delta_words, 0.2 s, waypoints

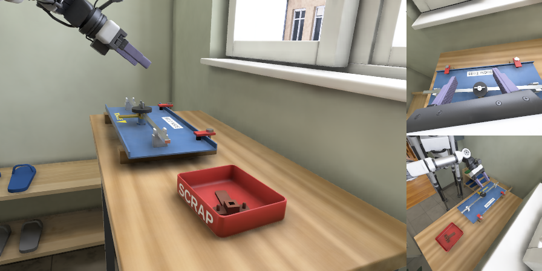R -163 45 780, 68 61 40, 51 0 -86, 80. Camera 213, 1 29 96, 100 -5 0

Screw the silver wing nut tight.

done
